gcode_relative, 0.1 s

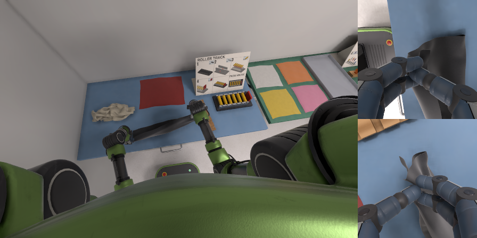R 487 -166 906, 0 0 -100, -99 12 0, 0, tips 0 -4 141, 12 7 144, -12 5 144. L 371 264 916, 0 0 -100, 99 -13 0, 0, tips 0 -1 140, 12 -2 143, -12 -2 143. Base. Head -9 66. Camera 91 -9 1764, 40 -6 -91, -15 -99 0

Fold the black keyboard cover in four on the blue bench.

T1 G91 G1 X-0.5 Y0.2 Z0.2
